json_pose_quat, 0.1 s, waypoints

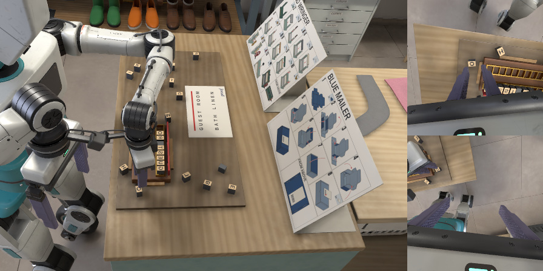R 329 -213 1177, 0 0 -100, 0 -100 0, 128. L 400 1 965, -1 0 -100, -58 81 1, 32. Base. Camera 639 -565 1893, -9 64 -76, 96 25 10
{"right": {"position": [0.329, -0.213, 1.177], "rotation": [0.001, -1.000, 0.001, 0.000], "gripper": 0.128}, "left": {"position": [0.400, 0.001, 0.965], "rotation": [0.002, 0.306, -0.952, -0.003], "gripper": 0.032}, "base": [0.000, 0.000, 0.000]}

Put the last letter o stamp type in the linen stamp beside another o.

{"right": {"position": [0.329, -0.212, 1.177]}, "left": {"position": [0.401, -0.008, 0.943], "rotation": [0.005, 0.273, -0.962, 0.002]}}
